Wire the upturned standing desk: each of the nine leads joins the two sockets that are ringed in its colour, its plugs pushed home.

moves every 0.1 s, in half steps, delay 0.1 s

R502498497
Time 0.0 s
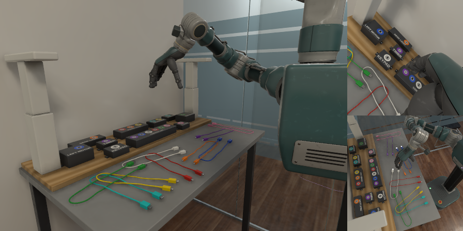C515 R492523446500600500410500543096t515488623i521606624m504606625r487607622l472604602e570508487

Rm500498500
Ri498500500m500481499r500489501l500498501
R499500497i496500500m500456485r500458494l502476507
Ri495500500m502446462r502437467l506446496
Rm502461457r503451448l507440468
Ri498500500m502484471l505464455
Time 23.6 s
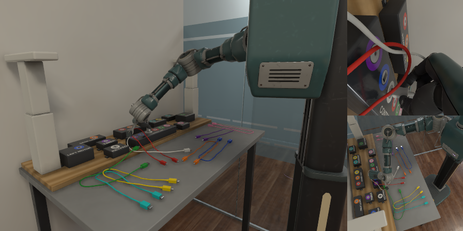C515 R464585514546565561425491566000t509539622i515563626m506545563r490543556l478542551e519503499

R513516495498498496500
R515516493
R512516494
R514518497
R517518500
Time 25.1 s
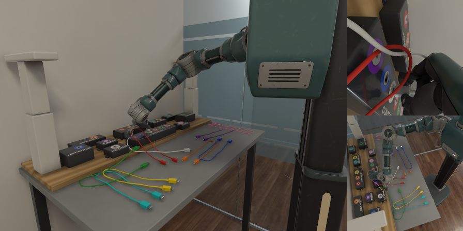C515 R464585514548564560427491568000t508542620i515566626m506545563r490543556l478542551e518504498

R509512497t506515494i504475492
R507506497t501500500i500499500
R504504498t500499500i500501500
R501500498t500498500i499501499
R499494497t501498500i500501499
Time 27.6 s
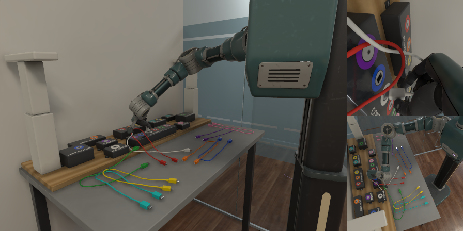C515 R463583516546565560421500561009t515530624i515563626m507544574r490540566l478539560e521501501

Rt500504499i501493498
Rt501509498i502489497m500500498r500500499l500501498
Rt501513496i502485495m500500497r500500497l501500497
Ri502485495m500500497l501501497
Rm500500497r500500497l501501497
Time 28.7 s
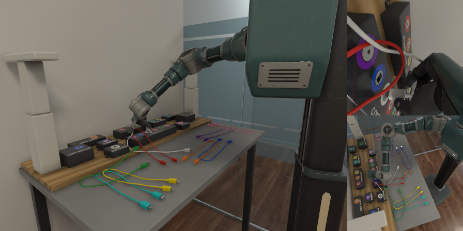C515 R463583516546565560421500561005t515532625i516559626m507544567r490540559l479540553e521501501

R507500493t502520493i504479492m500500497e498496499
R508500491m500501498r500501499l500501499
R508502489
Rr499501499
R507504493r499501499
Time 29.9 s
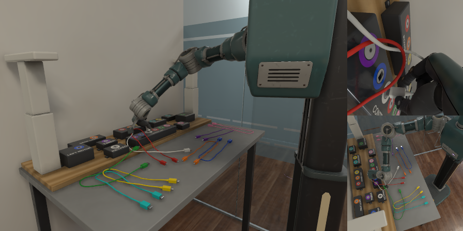C515 R464583516546565561421499561003t516535624i520560627m507545563r490542556l478542551e520500501

R509498494
R509498494
R509502494
hold
hold
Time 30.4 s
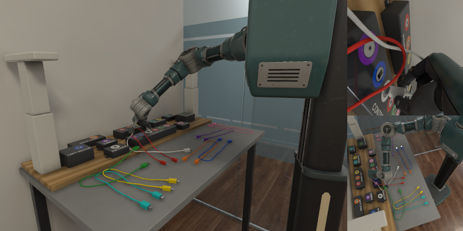C515 R464583516546565561421499561003t517535624i520560627m507545563r490542556l478542551e521500501

R507504493
hold
R507506493
R509508494
hold
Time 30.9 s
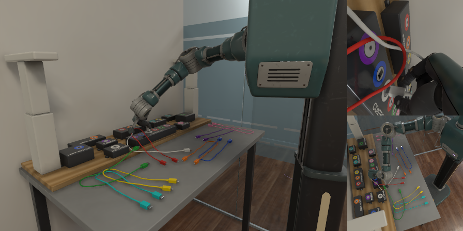C515 R464583515546565561421498561003t517535624i520560627m507545563r490542556l478542551e521500501

hold
hold
R509510494t502526489i502468484
R510512492t503534484i503461478
R512514494498496496500t503534483i505460477
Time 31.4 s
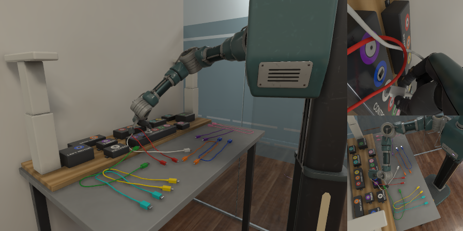C515 R465583515546565561421498561003t516535624i518560627m507545563r490542556l478542551e521500501

R512512494498494496500t504535483
R511514495497502498500i508460478r500501500
R509516497498514499500
R509516497499508497500
R509516497498498496500
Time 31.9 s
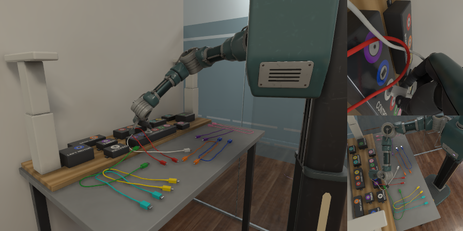C515 R465584515546565560422498562002t515536624i515561626m507545563r490543556l478542551e521501501

hold
R508514498497498498500
R507514497
hold
hold
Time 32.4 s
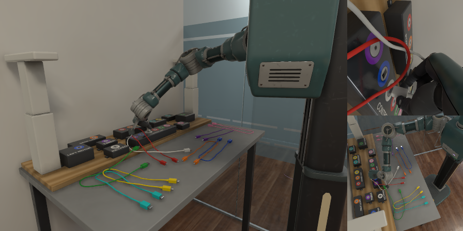C515 R465584515546565561421498561002t514536624i515561627m507545563r490543556l478542551e521501501

hold
R509514497t507535482i509457476
R511516495499498497500
R511518495499494497500
R513518495498494496500
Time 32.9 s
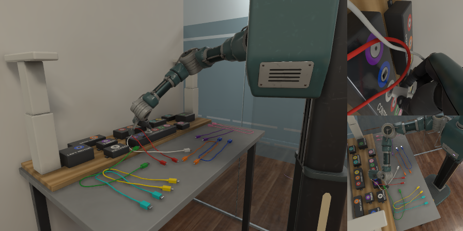C515 R465584515545565561421498561001t512537623i515562627m507545563r490543556l478542551e521502501

R512518496497504498500
R512518496497512498500
hold
R513516495498498496500
R512516494e498500499
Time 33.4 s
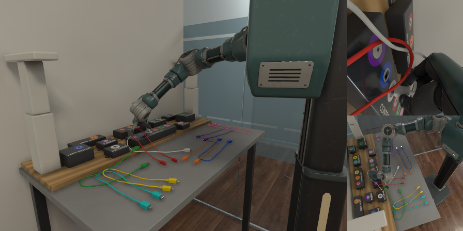C515 R465585515547565560422498563000t510540622i515565627m507545563r490543556l478542551e520503500

R510516492
R512516496
R516516501
R514516497
R512516494
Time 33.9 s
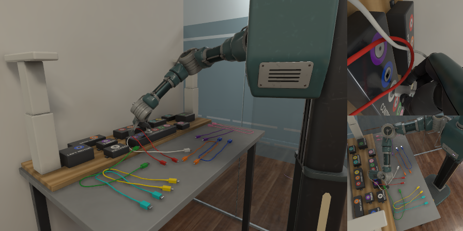C515 R465585515546565561421498561000t509542621i515566627m507545563r490543556l478542551e520502500

hold
R512516496
hold
hold
R511516498
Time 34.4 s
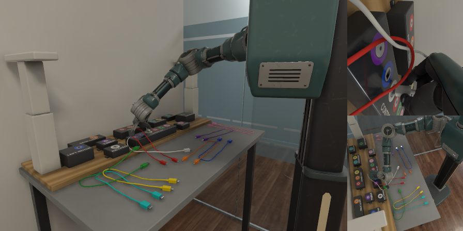C515 R465586515545565561421498561000t509542621i515566627m507545563r490543556l478542551e520502500

hold
hold
R516514491
R520512489
hold
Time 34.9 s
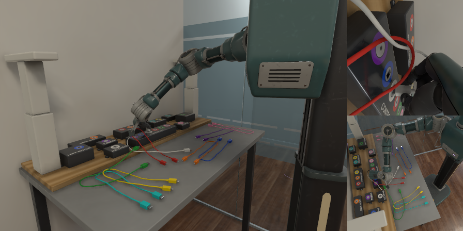C515 R465586514545565561421498561000t509544621i514567627m507545563r490543556l478542551e520502500

R516512491
Rt510526486
hold
R513512495t507520490i507459484
R511508495t502507497i502485497
R508506496t500499500i499500500
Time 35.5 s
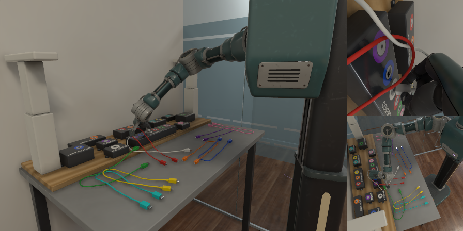C515 R465585514545565561421498561000t509545621i515569628m507545563r490543556l478542551e520502501

R504502498t500498500i499501500
R500498500t501498500i500501499
R498494499t501498500i500501499
Rt501493501i500502499m500500502r500499501l500499501
R499498497t504486503i501502499m500499505r500500503l500500503
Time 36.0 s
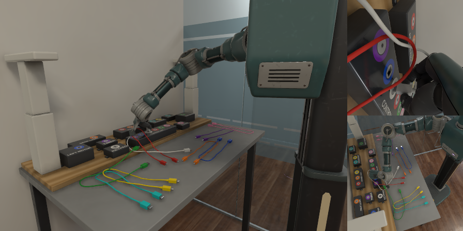C515 R466585514547565560421500561002t509542621i514573627m507545563r490543556l478542551e521502501

Rt504486503i501499499m500498507r500499504l500499504
Rt504490502i501496499m499499507r500499503l501497504
Rm499500506r500497504l501498504
Ri500497500m500500502r500498504l501499504
Rm500500502l500500502
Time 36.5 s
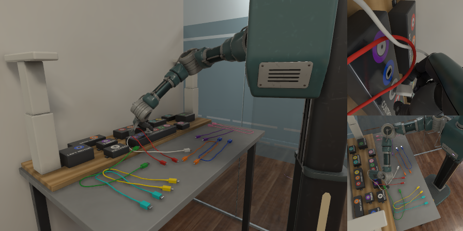C515 R465585514547565560421500561016t514526624i515571626m506543573r490540562l478539557e520502500

R501498498i500497500r500500502l500500502
R499494502i500497499r500500502
R495488507
R494486508i500498499
R495488507
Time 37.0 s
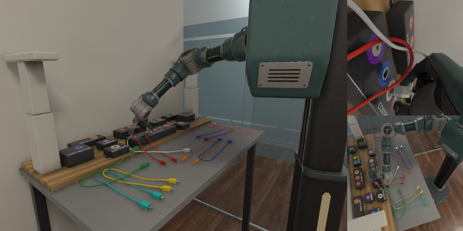C515 R465585515547565560421500561015t514526624i515568625m506543574r490540566l478539560e520501501

R498492503i500501500
hold
hold
Rt501499500i500501500
Rt501504500i500496500
Ri500496500
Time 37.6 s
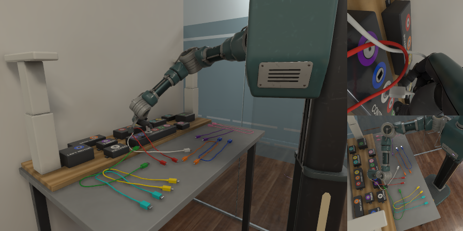C515 R464583516547565560421500561016t515525624i515569625m506543574r490540566l478539560e521500501

hold
Rt500503500i500496500
hold
Rt500503500i500496500
Ri499500500
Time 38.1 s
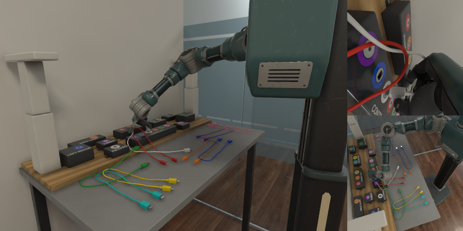C515 R464583516547565560421500561008t515531624i515564625m506543574r490540566l478539560e521500501

Rt500503500
Ri500501500
Rt499503500
Rt500502499i501495499
Rt501509497i502488497m500500498r500501498l501500498
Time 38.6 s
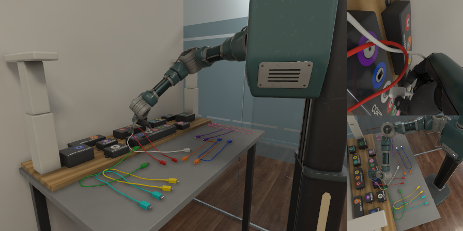C515 R464583516547565560421500561005t515534624i515565626m506543574r490540566l478539560e521500501

Rt502516495i503482494m500500497r500500497
Rt502517494i503482493m500500497r500500497l501501497
Rm500500497r500500497
Ri502483494m500500497r500500497l501500498
Rm500500497r500500497l500500498
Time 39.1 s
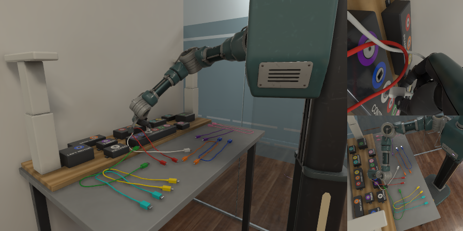C515 R464583516547565560421500561002t515535624i517561625m506544570r490540562l479540557e521500501

Rm500500497r500500497l500500498
hold
R503502495t503527488i505473488m500500497r500501498l500501498
R508508491500502500500t505534483i507466482l500501498
R512514489500500500500t505535482i507465481m500501498r500501498l500501498
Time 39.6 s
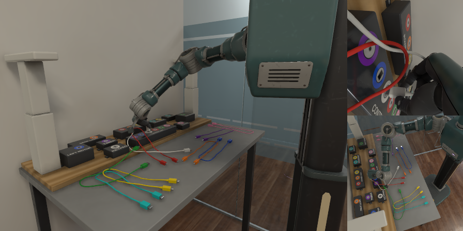C515 R464583516547565560421500561002t515535624i515561625m506544566r490540558l479540554e521501501

R515518489500494500500m500501498r500501499
R515522489498498499500l500501499
R514524490497510498500r499501499
R510520492498512499500
R510516492499502497500
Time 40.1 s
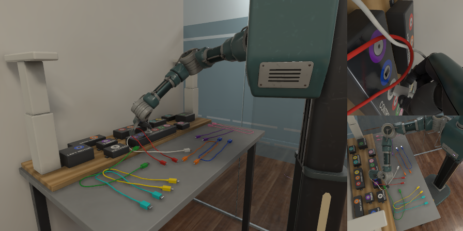C515 R465585514547565560422499562000t511539622i515564625m506545563r490542557l478542551e520502500

R511516491498494496500
R508512491
R512512494
R514512497e500500500
hold
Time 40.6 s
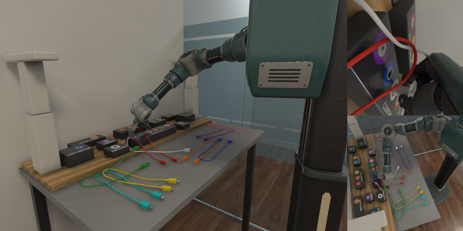C515 R465586514547565560422499562000t511540622i515565625m506545563r490542556l478542551e520503500

R510512492
hold
hold
R511512495
R509512497
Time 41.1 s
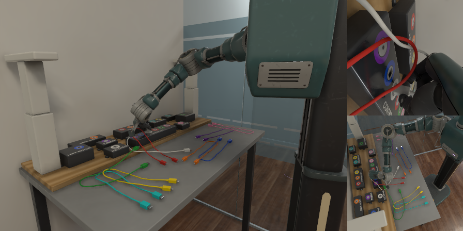C515 R465586514546565560422499562000t511540622i515565625m506545563r490542556l478542551e520502500

hold
hold
R508508496t508529485r500501500
R505504496t506519492i505470488m500500502r500500502l501499501
R504502498t505501500i502488497m500499507r500499504l501497503
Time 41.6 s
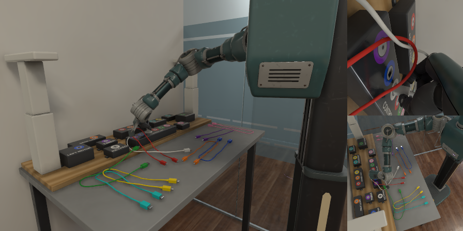C515 R465586514547565560422499562000t511540622i515565625m506545563r490542556l478542551e520502500

R502496497t503489502i499500500m500500507r500498508l500499505
R498486492t503488502i499501500m500500504r500499505l500499504
R494470484t502489502i499500500m500500502
R487442474t501496501m500500502r500500502l501500502
R480424466499500502500i500498499m500500502e491460499
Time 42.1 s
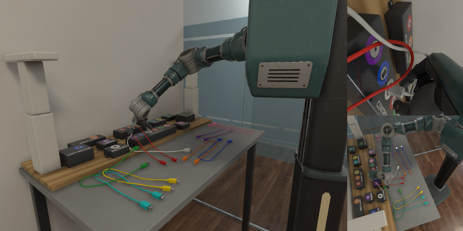C515 R464582513547565560422500562014t515527625i515567626m507544570r490540563l478539557e520501500

R482422466497494505500t500502500i500498499m500500503r500500503l500500502
R495442465494486505500
R508464467487480508500m500500503
R518478467483474510500l501500501
R524486466480470511500
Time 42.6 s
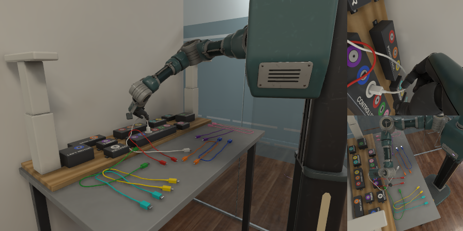C515 R462568504537571560415500553011t516528625i515565625m507544574r490540566l478539559e522491504

R522490464480470511500
R522492464480470508500
R522494464478470507500e556488532
R522494464478470507500e559488527
R521496466478470504500e561494528
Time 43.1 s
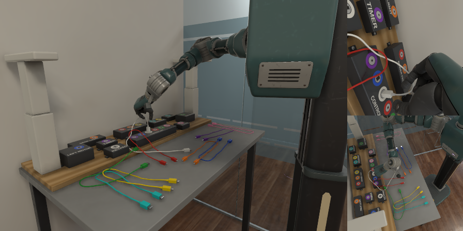C515 R467566496517583553405500530011t515528625i515565625m507544575r490540566l479539560e537488513

R521498466478468504500
R521500466476468503500
R523504467477470501500
R520504468477470498500
R520506468477470498500
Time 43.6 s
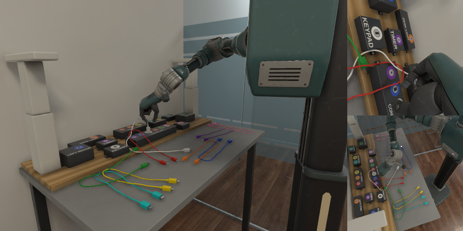C515 R472566486500593536400500500011t515528625i515565625m507544575r490540566l479539560e552487518

R521506466477468498500
R521510466478468497500
R518512467477470494500
R518514467477470491500
R518516467477470491500
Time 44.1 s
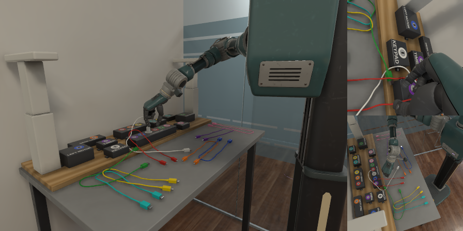C515 R476569476496599515404500472011t515528625i515565625m507544575r490540566l479539560e562487520

R518516467479470492500e507502500
R518518467480470491500e497508498
R518520464481468489500e491514499
R516522463480468486500e482516497
R516526463480468486500
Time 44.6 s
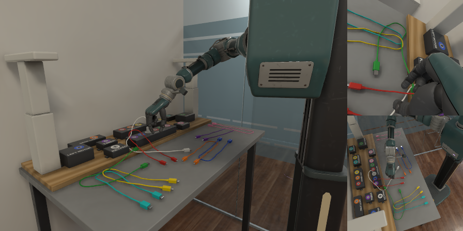C515 R481574467503600496415500447011t515528625i515565625m507544575r490540566l479539560e562487520

R516526463480470486500
R518526464483470486500
R517528465486472485500
R511540474488478489500
R508550481493486493500
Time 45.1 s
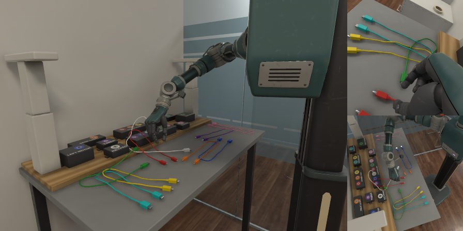C515 R485581459518597484432500427011t515528625i515565625m507544575r490540566l479539560e555494519

R505548489
R503538495498498499500
R501522498
hold
hold
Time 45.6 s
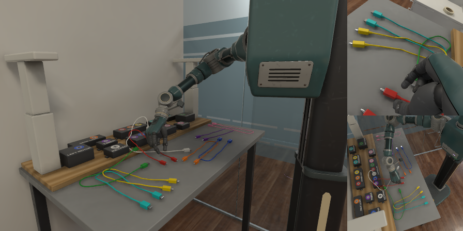C515 R486591457521596482435500424011t515528625i515565625m507544575r490540566l479539560e551501516

R502498497
R502500497499500497500e496498499
R499512494491500489500e481512492
R496526492482500477500
R495532489476500471500
R496532488476500471500
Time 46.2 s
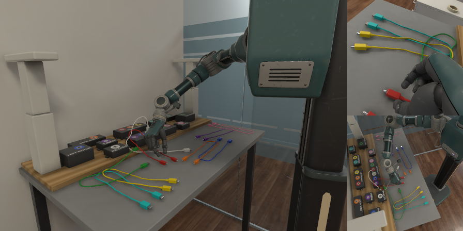C515 R485594456531591474435500424011t515528625i515565625m507544575r490540566l479539560e547504515

R497532491476500471500
R497532493478500472500
R499528494485500483500
R502524497e494534484
R503516499
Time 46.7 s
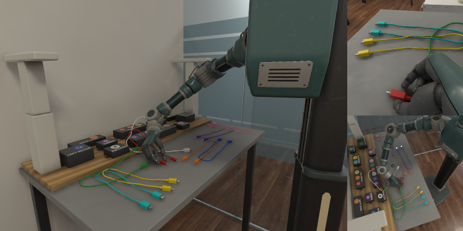C515 R485601454549577459436500424011t516528625i515565625m507544575r490540566l479539560e538517507

Ri500501501
Rt497500500
R506510499501500498500
Rt496500499
Rt495500499i498502500
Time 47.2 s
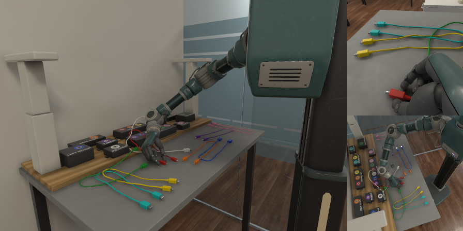C515 R484602454549576458435499424010t517528625i516564625m507544575r490540566l479539560e538519506

Ri498503500
R506506499
R506504499t495499500
R504502498i499503501m500500499
hold
hold
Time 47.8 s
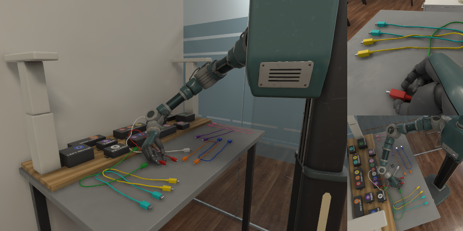C515 R485601454549576458435500424011t515529624i515565625m507544574r490540566l479539560e539519507

hold
Rt499503500i500495500
Rt500504500i501495500
Ri501494500
Rt500504500i501494500
Ri500494500
Rt499503500i500493499
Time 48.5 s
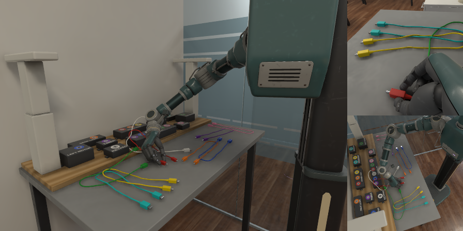C515 R484601454549576458435500424005t516532624i516560626m507544574r490540566l479539560e539519507

Rt499502499i500496498
Rt500507498i501492497m500500499r500500498l500500499
Rt500512496i502487495m500500497r500500497l500500497
Rt500513496i502486495
R504494498m500500497r500500497l501501497
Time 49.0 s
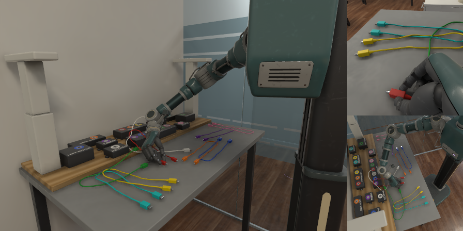C515 R485601454549576458436500424002t516533624i516556625m507544573r490540565l479540558e539519507

R504480498m500500497r500500497
R501458498501500503500t501511497i502489496m500500497r500500497l501501498
R498438499501500506500t500507498i501493498m500500497r500500497l500500498
R497434501500500510500t501506498i501495498m500500497l500500498
R496446499497502518500m500500497r500501498l500500498
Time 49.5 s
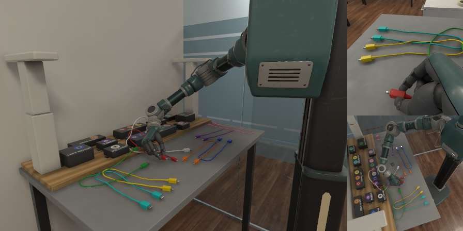C515 R485596454548577458436499424002t515533624i516556625m507544568r490540561l479541555e541515510

R493456503496502527500e532478520
R492458509499502533500t500506499
R490460515502504536500
R491462520504504537500
R491464528507504536500
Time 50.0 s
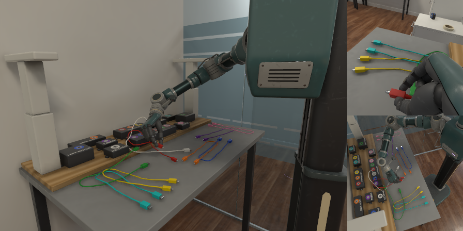C515 R482582456527586457436483425002t515533624i516557625m507544565r490541559l479541552e551508515

R489466534509504536500
R489468541512504535500
R491472548515504535500
R493474551518506534500
R494476554519506533500
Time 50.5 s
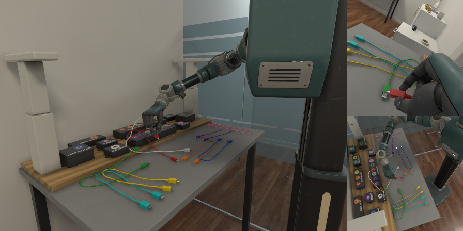C515 R478574467496594466441470425002t515533624i516557625m507544565r490541559l479541552e564505519

R495478560522504532500
R495480563523502530500
R496482565527504528500e537480503
R498486567528504527500e535482502
R499488568528502527500e533484501
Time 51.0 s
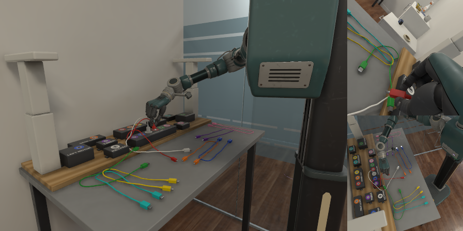C515 R475569484469594485447470421002t515533624i516557625m507544565r490541559l479541552e575500520

R501490569529502525500t502506498i501494499m500500501r500501500l500500501
R501492572530502523500
R503494570531500522500
R503498570533500523500
R503500570534500521500
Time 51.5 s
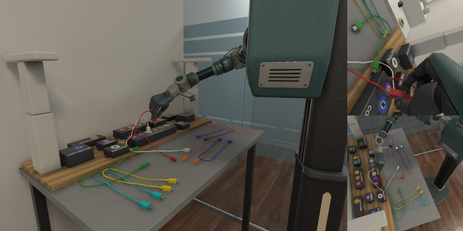C515 R474566504449585510451480415002t516533624i516557626m507544566r490542559l478541553e583497520

R502502567533500518500
R501504562532500517500
R502518550527500514500
R503538534520498509500
R501548516511498505500
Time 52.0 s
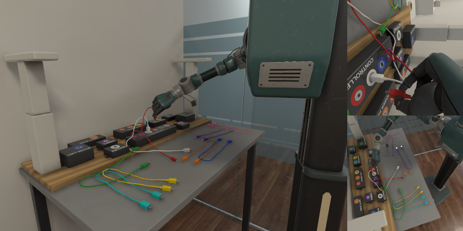C515 R474568522436570532453497412002t516533624i516557626m507544566r490542559l478541553e587497519

R501544506
R501530498
hold
hold
hold
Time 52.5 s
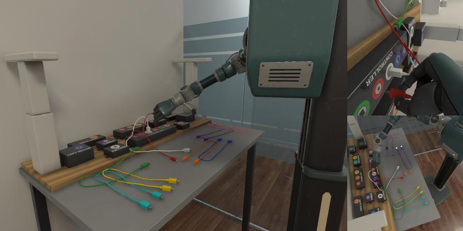C515 R474577525434567535454500411002t516533624i516557626m507544566r490542559l478541553e585502519

hold
hold
R499498497
R498496496
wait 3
R508506496495500507500e511518495
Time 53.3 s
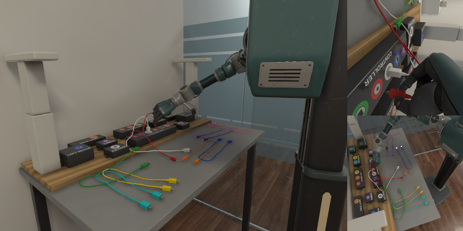C515 R474577525434567535454500411002t516533624i516557626m507544566r490542559l478541553e585502519

R515512496492500511500e521534490
R517518497492500511500e524542487
R507514500
R499512497
R494506498
